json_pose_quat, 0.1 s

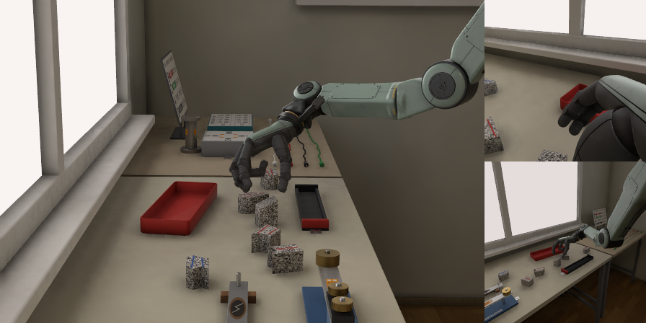R 578 -304 91, 17 57 -80, 98 -15 10, 60, tips 19 17 149, 31 96 150, 8 96 150, -13 49 80. Base. Camera 1181 1309 544, -31 -92 -23, -95 32 1
{"arm": {"position": [0.578, -0.304, 0.091], "rotation": [0.167, -0.710, -0.629, -0.267], "gripper": 0.060, "thumb": [0.019, 0.017, 0.149], "index": [0.031, 0.096, 0.150], "middle": [0.008, 0.096, 0.150], "ring": [-0.013, 0.049, 0.080]}, "base": [0.000, 0.000, 0.000]}

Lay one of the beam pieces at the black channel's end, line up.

{"arm": {"rotation": [0.166, -0.711, -0.629, -0.267], "ring": [-0.014, 0.049, 0.079]}}
